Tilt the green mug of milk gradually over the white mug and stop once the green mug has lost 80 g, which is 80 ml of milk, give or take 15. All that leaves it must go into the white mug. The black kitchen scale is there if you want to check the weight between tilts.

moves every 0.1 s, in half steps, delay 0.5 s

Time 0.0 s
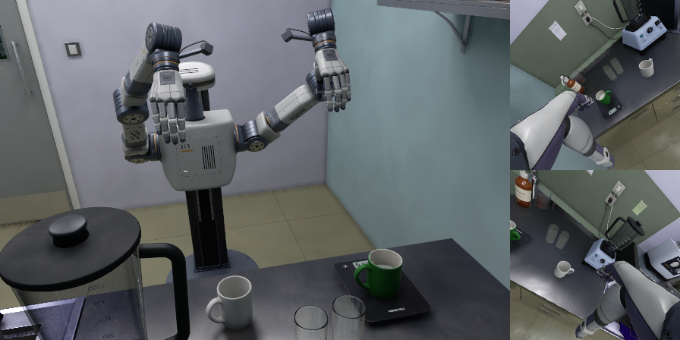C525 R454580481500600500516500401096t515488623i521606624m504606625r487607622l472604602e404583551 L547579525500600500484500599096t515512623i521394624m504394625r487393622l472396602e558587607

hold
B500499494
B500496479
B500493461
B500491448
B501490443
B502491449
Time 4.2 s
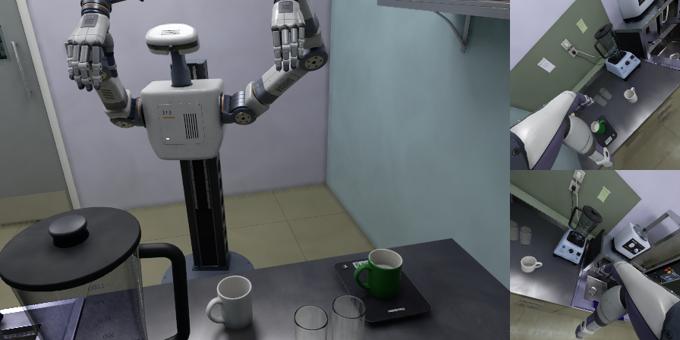C525 R415547480500600500495500400096t515488623i521606624m504606625r487607622l472604602e382550559 L516547503500600500505500600096t515512623i521394624m504394625r487393622l472396602e544555581

Le503520476
Le505526470
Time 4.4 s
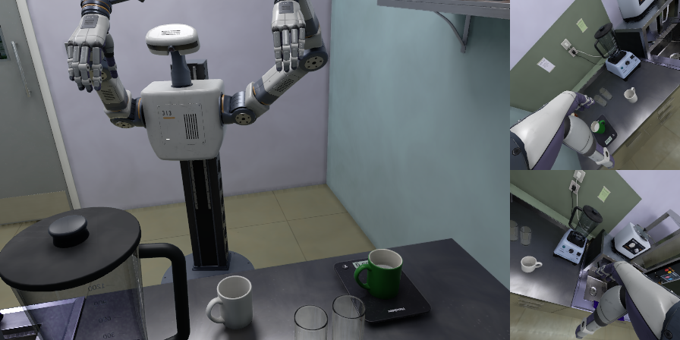C525 R415547480500600500495500400096t515488623i521606624m504606625r487607622l472604602e382551559 L516547503500600500505500600096t515512623i521394624m504394625r487393622l472396602e544555581

Le503524470
Le498524466
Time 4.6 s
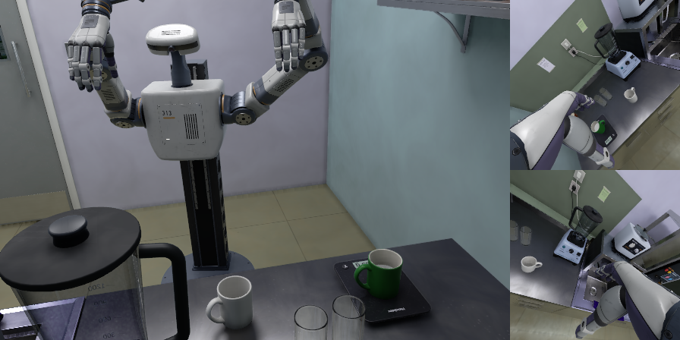C525 R415547480500600500495500400096t515488623i521606624m504606625r487607622l472604602e382551559 L516547503500600500505500600096t515512623i521394624m504394625r487393622l472396602e544555581

Le496524468
Le494524468
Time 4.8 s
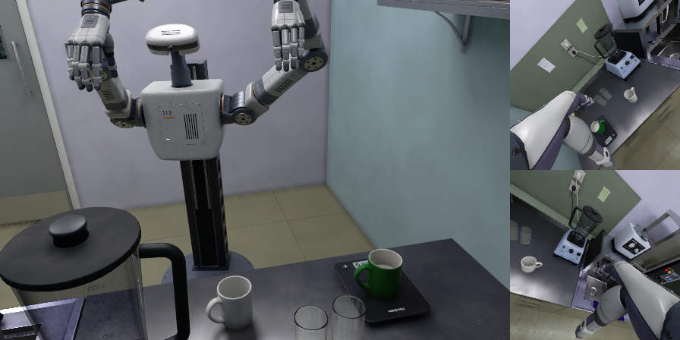C525 R415547480500600500495500400096t515488623i521606624m504606625r487607622l472604602e382551559 L516547503500600500505500600096t515512623i521394624m504394625r487393622l472396602e544556579

Le492522468
Le490524466
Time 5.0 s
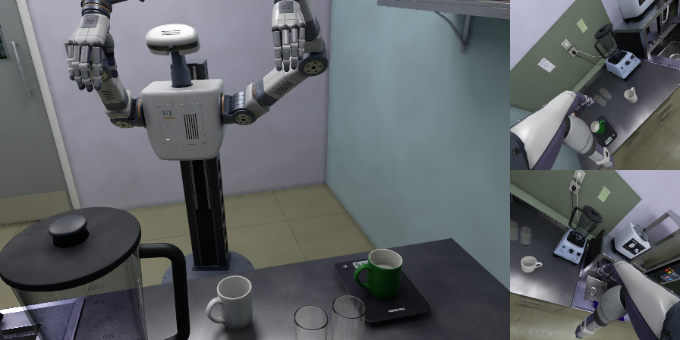C525 R415547480500600500495500400096t515488623i521606624m504606625r487607622l472604602e382550559 L516547503500600500505500600096t515512623i521394624m504394625r487393622l472396602e544559576

L500502498
L502510492500498502500
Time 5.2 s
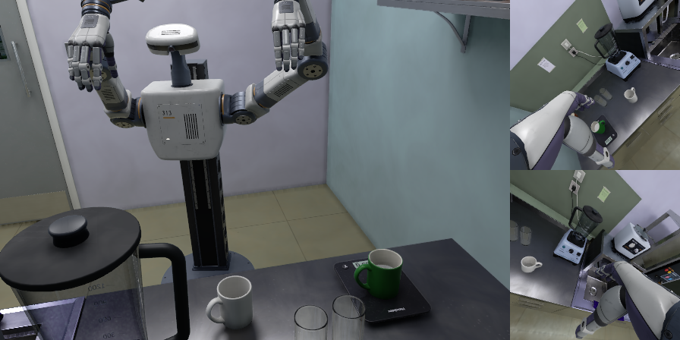C525 R415547480500600500495500400096t515488623i521606624m504606625r487607622l472604602e382551559 L516547503500600500505500600096t515512623i521394624m504394625r487393622l472396602e544561573

L507520482498494506500
L516536467496488510500e520520505
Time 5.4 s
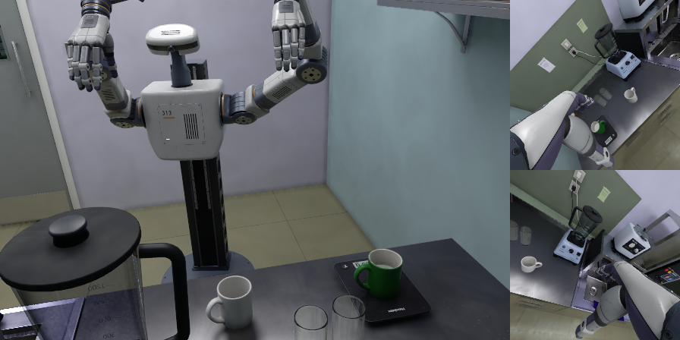C525 R415547480500600500495500400096t515488623i521606624m504606625r487607622l472604602e382551559 L516547503500600500505500600096t515512623i521394624m504394625r487393622l472396602e544563570

L524552453497482514500e526530509
L531570442495476518500e534546508
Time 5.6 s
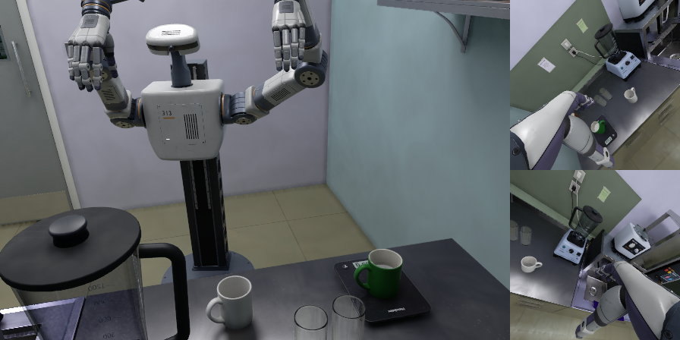C525 R415547480500600500495500400096t515488623i521606624m504606625r487607622l472604602e382551559 L516547503500600500505500600096t515512623i521394624m504394625r487393622l472396602e543565567

L539582436493474522500e538558506
L545588438491472524500
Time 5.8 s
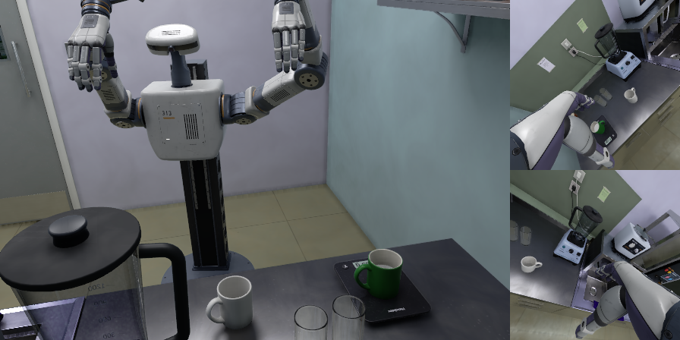C525 R415547480500600500495500400096t515488623i521606624m504606625r487607622l472604602e382551559 L517548502498600499503501600096t515512623i521394624m504394625r487393622l472396602e543567567

L551590443491470524500
L554592451489470523500
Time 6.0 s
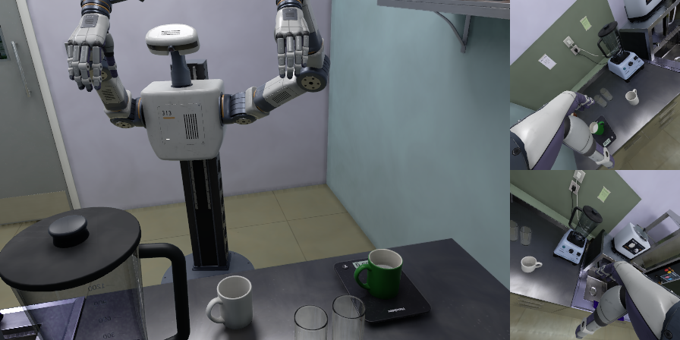C525 R415547480500600500495500400096t515488623i521606624m504606625r487607622l472604602e382551559 L519553497494600498498502600096t515512623i521394624m504394625r487393622l472396602e546569568

L556592459489472523500
L560594463489472523500
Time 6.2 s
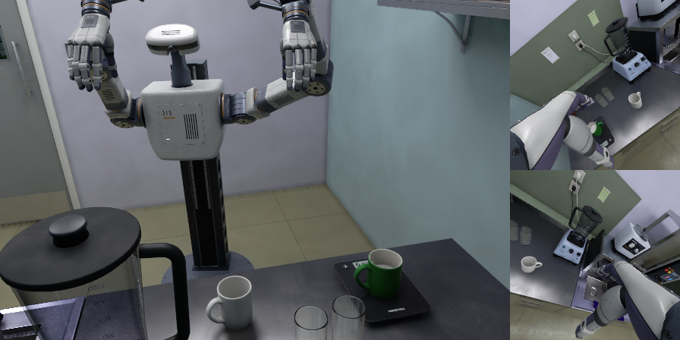C525 R415547480500600500495500400096t515488623i521606624m504606625r487607622l472604602e382550559 L522561491487599495489503599096t515512623i521394624m504394625r487393622l472396602e549575568

L563592469487472523500
L565594473487470521500
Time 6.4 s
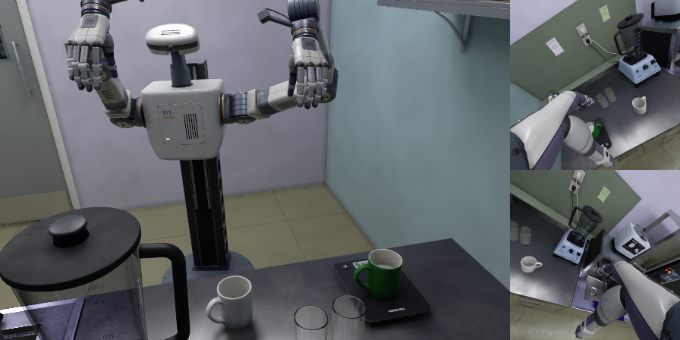C525 R415547480500600500495500400096t515488623i521606624m504606625r487607622l472604602e382550559 L526570485480597491478505598096t515512623i521394624m504394625r487393622l472396602e553581569

L567594477485472521500
L567596481485472521500
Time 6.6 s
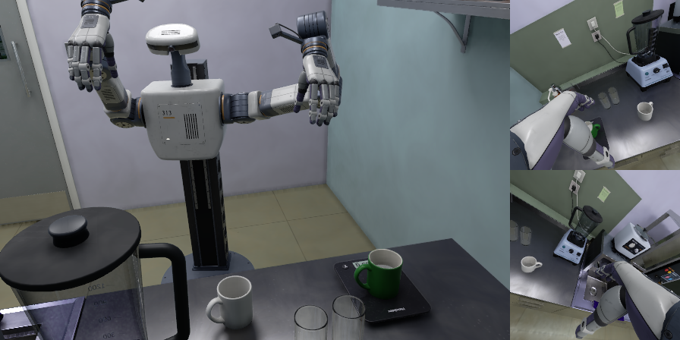C525 R415547480500600500495500400096t515488623i521606624m504606625r487607622l472604602e382550559 L532579480474595485469506595096t515512623i521394624m504394625r487393622l472396602e557587572

L567596487483472521500
L568596491483474521500
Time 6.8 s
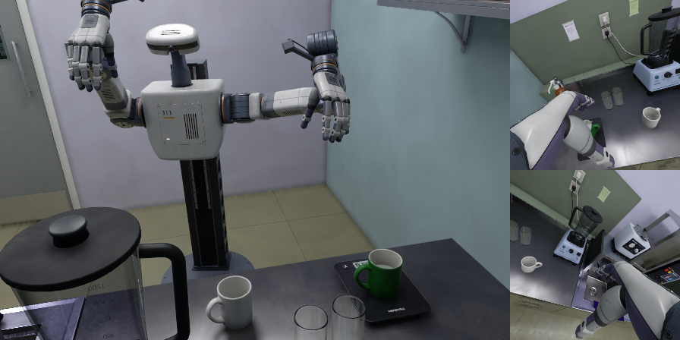C525 R415547480500600500495500400096t515488623i521606624m504606625r487607622l472604602e382550559 L537588477468592479459507591096t515512623i521394624m504394625r487393622l472396602e561593575

L568596493481474521500
L570596495479474521500
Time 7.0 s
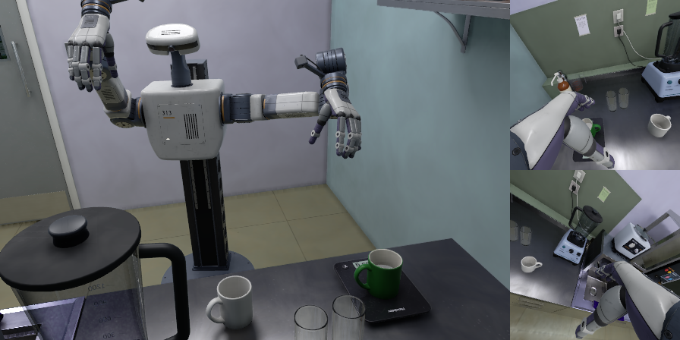C525 R415547480500600500495500400096t515488623i521606624m504606625r487607622l472604602e382550559 L544597474464589471450508586096t515512623i521394624m504394625r487393622l472396602e564598580

L568596497477474521500
L566596499475476521500
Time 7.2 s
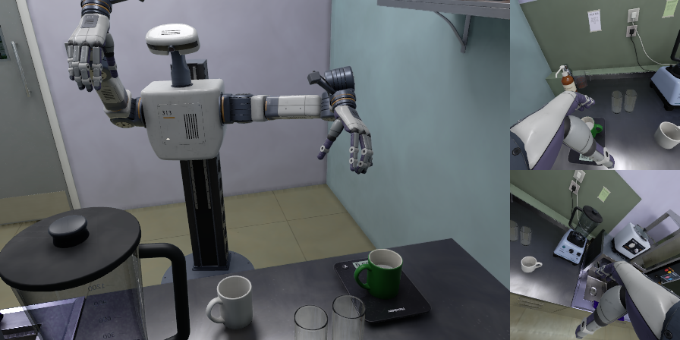C525 R415547480500600500495500400096t515488623i521606624m504606625r487607622l472604602e382550559 L550606472461584463442509581096t515512623i521394624m504394625r487393622l472396602e567603585

L562592501475476521500
L558590501473478521500
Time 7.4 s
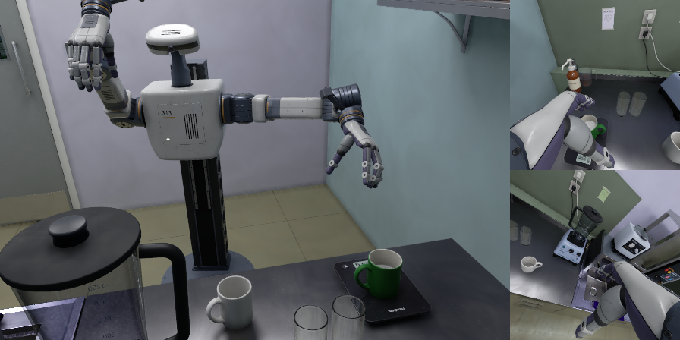C525 R415547480500600500495500400096t515488623i521606624m504606625r487607622l472604602e382550559 L557615471459579454434509575096t515512623i521394624m504394625r487393622l472396602e569606591

L548580502475480521500
R500500500 L534562502479486517500
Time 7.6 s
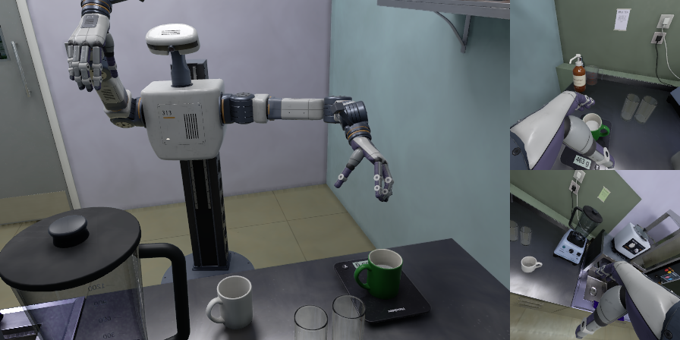C525 R415547480500600500495500400096t515488623i521606624m504606625r487607622l472604602e382550559 L563624470458572445427510568096t515512623i521394624m504394625r487393622l472396602e570608596

L524546501483488515500
L518538499485490513500
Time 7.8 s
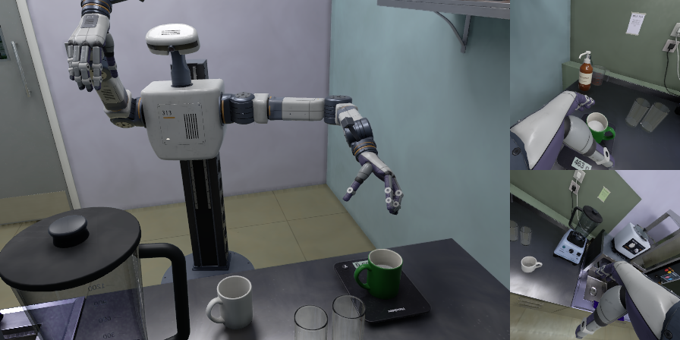C525 R415547480500600500495500400096t515488623i521606624m504606625r487607622l472604602e382550559 L570633470458564436421510561096t515512623i521394624m504394625r487393622l472396602e571609599

L514534497487492513500
L512528497489492511500
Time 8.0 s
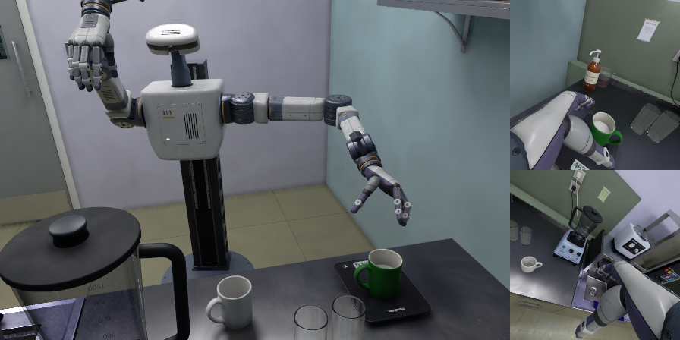C525 R415547480500600500495500400096t515488623i521606624m504606625r487607622l472604602e382550559 L575641470458555428417509555096t515512623i521394624m504394625r487393622l472396602e571610600

L508524498489494511500e496528498
Re502500502 L500520494488496509500e496540498
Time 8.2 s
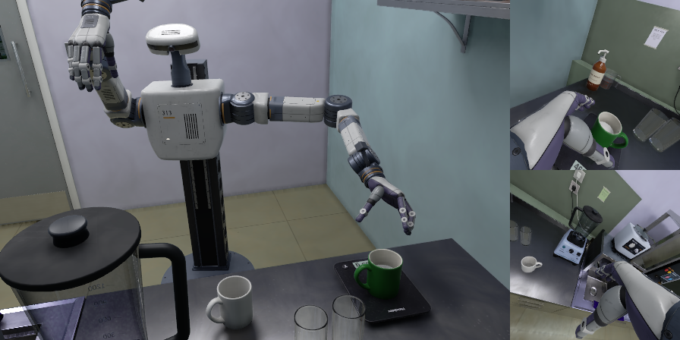C525 R415547480500600500495500400096t515488623i521606624m504606625r487607622l472604602e382550559 L577646470459549423414508551096t515512623i521394624m504394625r487393622l472396602e571611601

L496520492490498508500e494552498
L506524498490494508500e490566506
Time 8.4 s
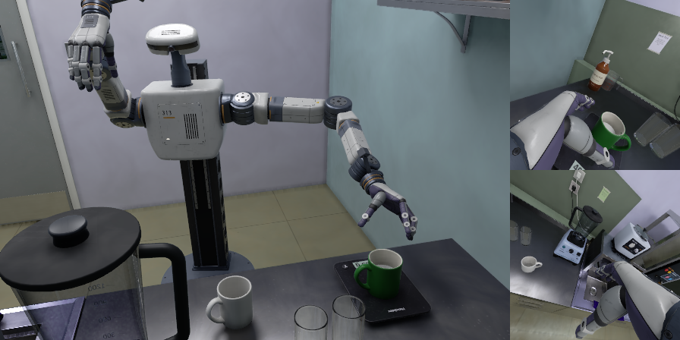C525 R415547480500600500495500400096t515488623i521606624m504606625r487607622l472604602e382550559 L579649470459543420413507548096t515512623i521394624m504394625r487393622l472396602e571613600

L512528503489492511500e487580511
L516534503485490513500
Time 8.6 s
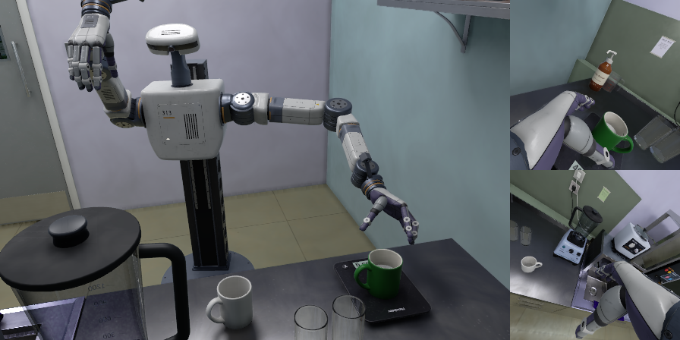C525 R415547480500600500495500400096t515488623i521606624m504606625r487607622l472604602e382551559 L580651469459539417412506546096t515512623i521394624m504394625r487393622l472396602e570615600

L510530500485490513500
L504522498489492511500
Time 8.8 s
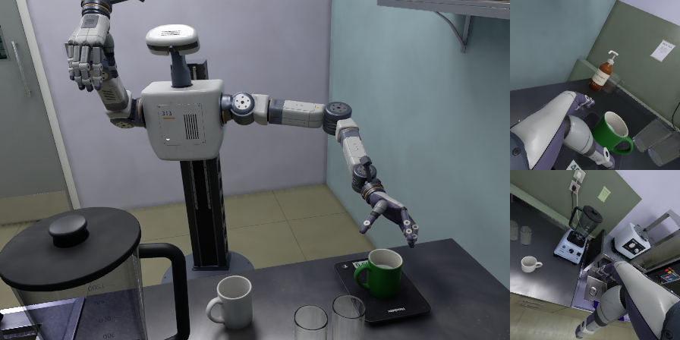C525 R415547480500600500495500400096t515488623i521606624m504606625r487607622l472604602e382550559 L579653468459535416411505546096t515512623i521394624m504394625r487393622l472396602e570620599

L500508498494496506500
hold
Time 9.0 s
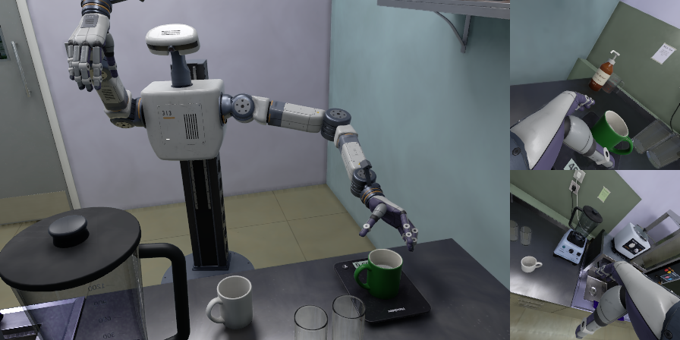C525 R415547480500600500495500400096t515488623i521606624m504606625r487607622l472604602e382550559 L580656469460531414410503543096t515512623i521394624m504394625r487393622l472396602e569627600

L500500500
hold
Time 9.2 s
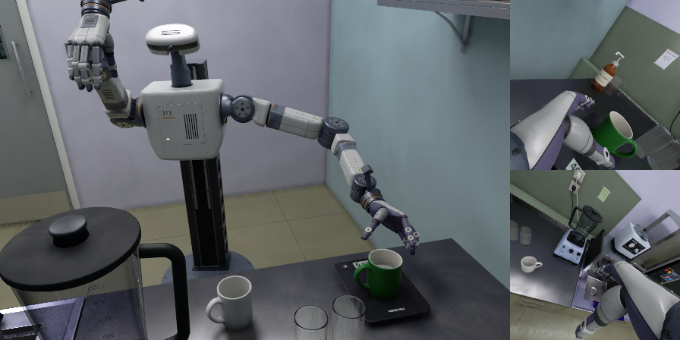C525 R415547480500600500495500400096t515488623i521606624m504606625r487607622l472604602e382550559 L581659469461524411409501540096t515512623i521394624m504394625r487393622l472396602e566636601

hold
L496504492
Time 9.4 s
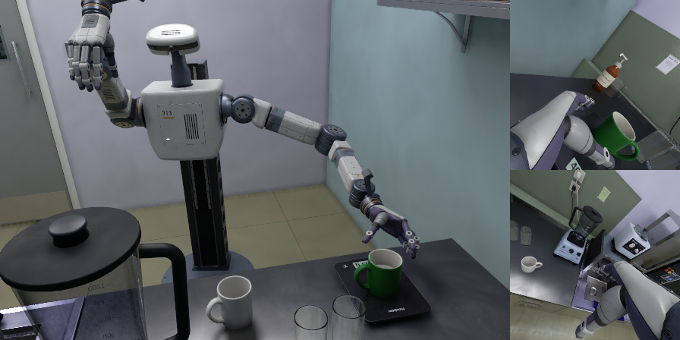C525 R415547480500600500495500400096t515488623i521606624m504606625r487607622l472604602e382550559 L582660468462521410408500539096t515512623i521394624m504394625r487393622l472396602e565640601

L491508482e487522485
L486516467
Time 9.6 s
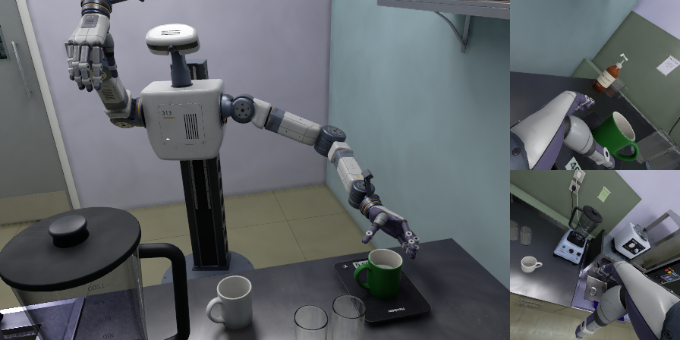C525 R415547480500600500495500400096t515488623i521606624m504606625r487607622l472604602e382550559 L581660468462521410408500539096t515512623i521394624m504394625r487393622l472396602e565640601

L482520453
L475520443e467536444
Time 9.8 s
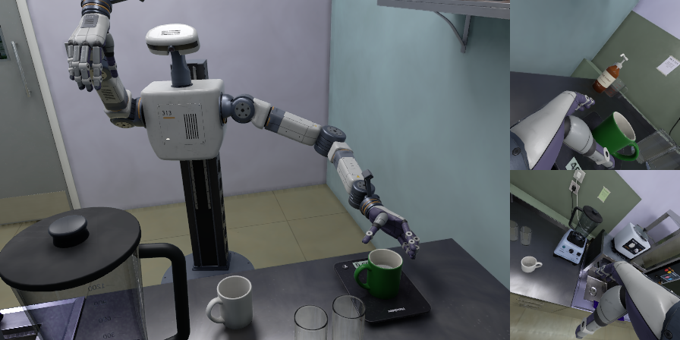C525 R415547480500600500495500400096t515488623i521606624m504606625r487607622l472604602e382550559 L582660468462521410408500539096t515512623i521394624m504394625r487393622l472396602e565640601

L473518439e463534442
L475512443e467524442
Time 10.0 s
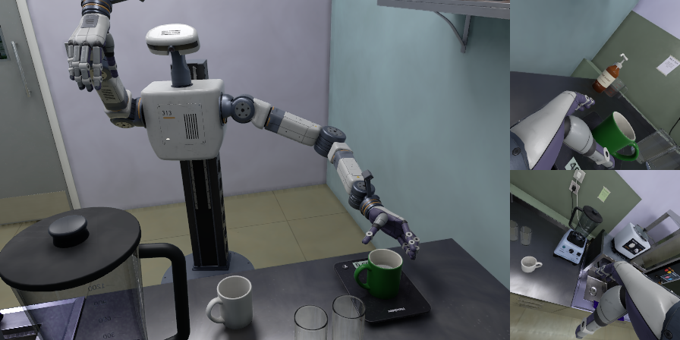C525 R415547480500600500495500400096t515488623i521606624m504606625r487607622l472604602e382550559 L581661467462521410408500539096t515512623i521394624m504394625r487393622l472396602e564641600

L479506449e473510449
L484502463e482502463
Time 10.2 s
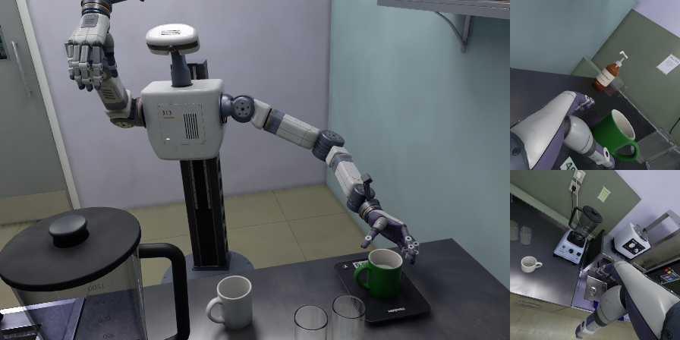C525 R415547480500600500495500400096t515488623i521606624m504606625r487607622l472604602e382550559 L579663463462521410408500539096t515512623i521394624m504394625r487393622l472396602e562644596

L489502477e489500477
L496500490e493500488
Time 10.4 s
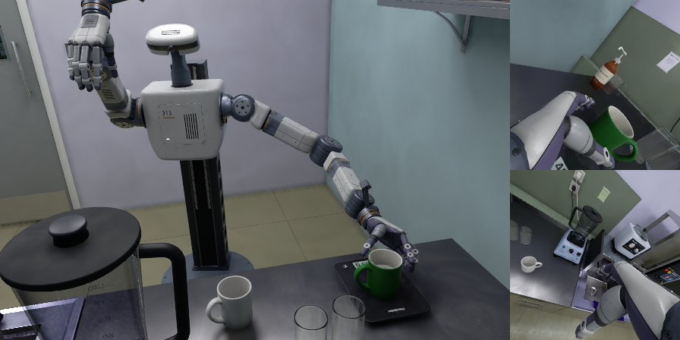C525 R415547480500600500495500400096t515488623i521606624m504606625r487607622l472604602e382550559 L577665457462521410408500539096t515512623i521394624m504394625r487393622l472396602e558648590

Le498500496
hold
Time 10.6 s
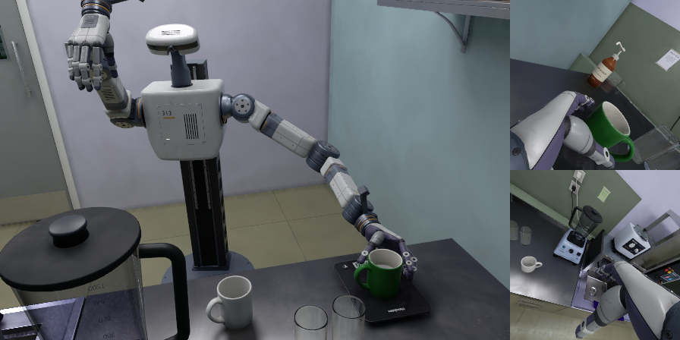C525 R415547480500600500495500400096t515488623i521606624m504606625r487607622l472604602e382550559 L575665452462521410408500539096t515512623i521394624m504394625r487393622l472396602e555649585

hold
hold
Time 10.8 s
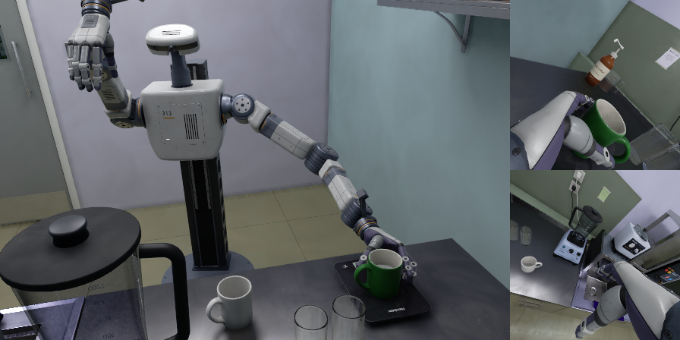C525 R415547480500600500495500400096t515488623i521606624m504606625r487607622l472604602e382550559 L573666449462521410408500539096t515512623i521394624m504394625r487393622l472396602e554649582

Lt500489501i500511501m500512500r500512500l500509504
L500500500
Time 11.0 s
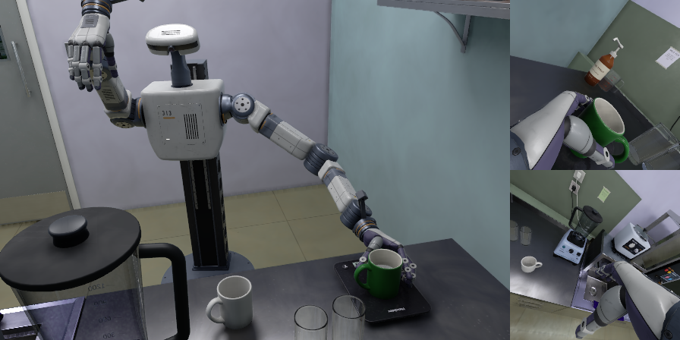C525 R415547480500600500495500400096t515488623i521606624m504606625r487607622l472604602e382550559 L573665448462521410408500539096t515512623i521394624m504394625r487393622l472396602e554649581

Lt500487501i500513501m500512500r500512500l500507504
Lt500488500i500511500m500512500r500512500l501507503
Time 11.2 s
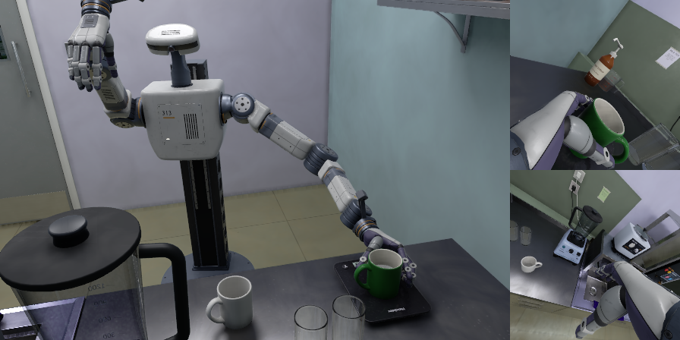C525 R415547480500600500495500400096t515488623i521606624m504606625r487607622l472604602e382550559 L573666448462521410408500539096t515512623i521394624m504394625r487393622l472396602e554649581

Lt500488500i500511500m500512500r500512500l501518503
Lt500501500i500498500m500508500r500512500l501518502
Lt500483500i500504500m500501499r500501500l500501500
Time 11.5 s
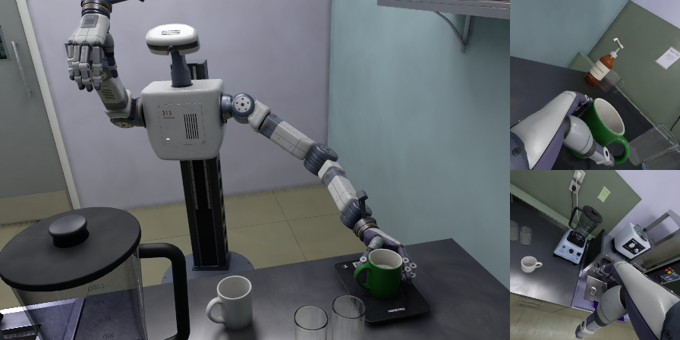C525 R415547480500600500495500400096t515488623i521606624m504606625r487607622l472604602e382550559 L573666448462521410408500539085t515504624i521404626m504403625r488403622l472403606e554649581

Lt501464497i500512500m500502499r500501500l500492500
Lt503450492i499520499m500505499r500501500
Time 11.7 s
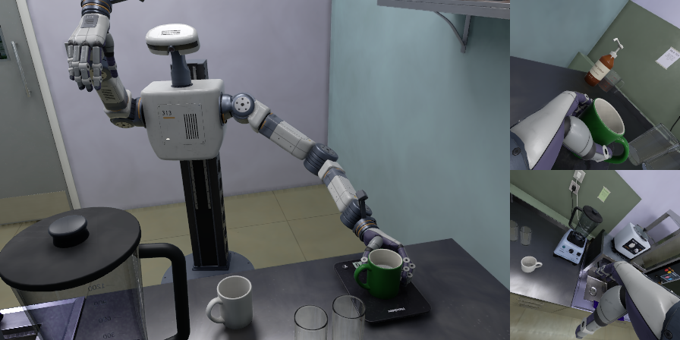C525 R415547480500600500495500400096t515488623i521606624m504606625r487607622l472604602e382550559 L573666448462521410408500539075t515498624i521409626m504408625r488408622l472405607e554649581

Lt503456493m500510499l500499500
L500496500t503457492i499523498m500513499
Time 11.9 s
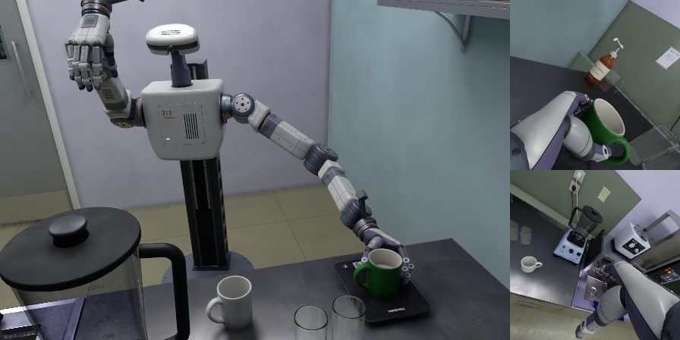C525 R415547480500600500495500400096t515488623i521606624m504606625r487607622l472604602e382550559 L573666448462521410408500539073t515501624i521412626m504413626r487413622l473418609e554649581

L500490500m500514499r501506500
L500478500l500502500
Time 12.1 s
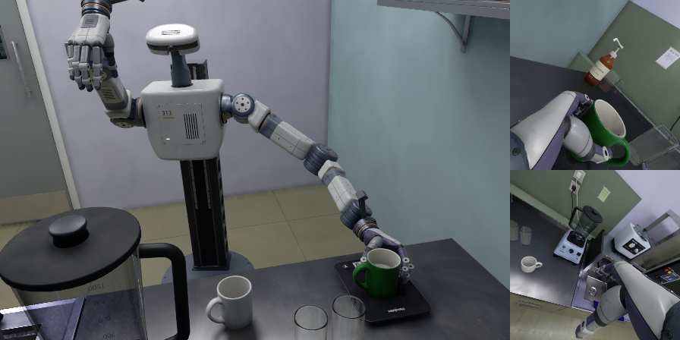C525 R415547480500600500495500400096t515488623i521606624m504606625r487607622l472604602e382550559 L573666448462521410408500539072t515497624i521411626m504410625r487411622l472413609e554649581

L500460500
L500444502
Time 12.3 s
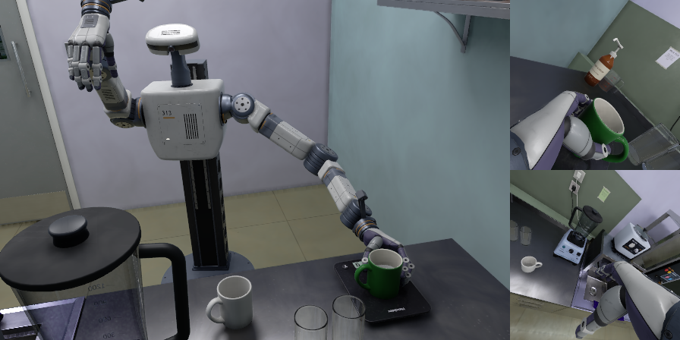C525 R415547480500600500495500400096t515488623i521606624m504606625r487607622l472604602e382550559 L573666448462521410408500539071t515495624i521410626m504409625r487409622l473411609e554649581

L500440502l500502500
L500448502
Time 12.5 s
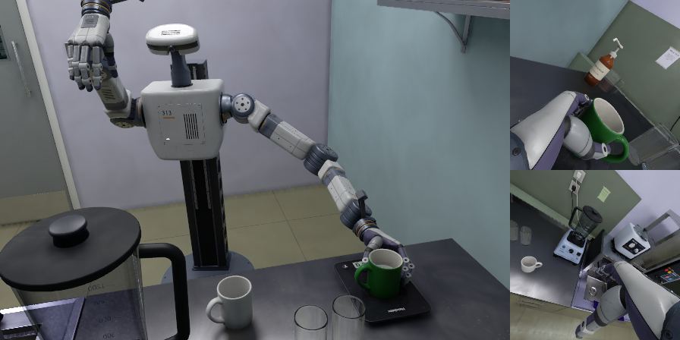C525 R415547480500600500495500400096t515488623i521606624m504606625r487607622l472604602e382550559 L573665448462521410408500539070t515495625i520410625m503410625r487409622l473412609e554649582

L500462502e514472503
L500478502e510482502
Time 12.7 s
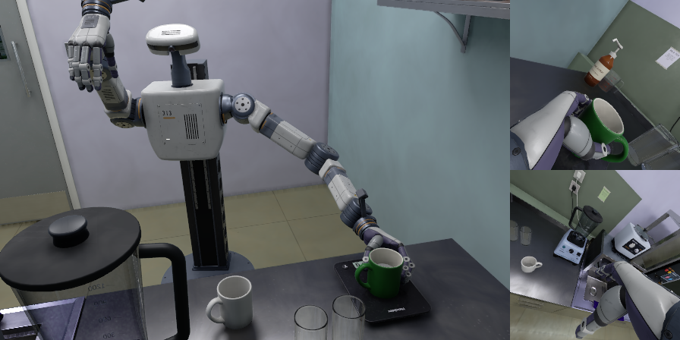C525 R416547480500600500495500400096t515488623i521606624m504606625r487607622l472604602e382550559 L573663448462521410408500539070t515495625i520410625m503410625r487409622l473414609e555647582

Ll499500500e506488500
L498496500
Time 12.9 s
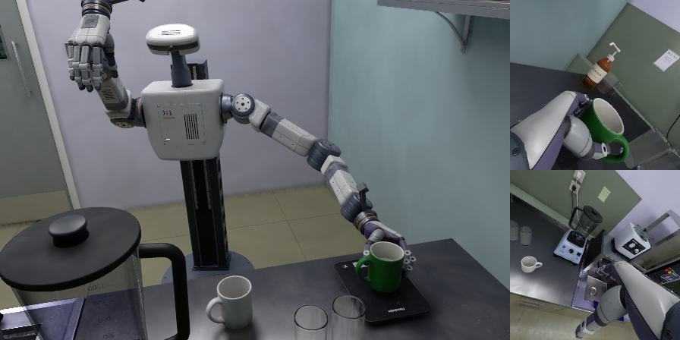C525 R415547480500600500495500400096t515488623i521606624m504606625r487607622l472604602e382550559 L573657448462521410408500539070t515495625i520410625m503410625r487410622l473414609e557643582

hold
hold
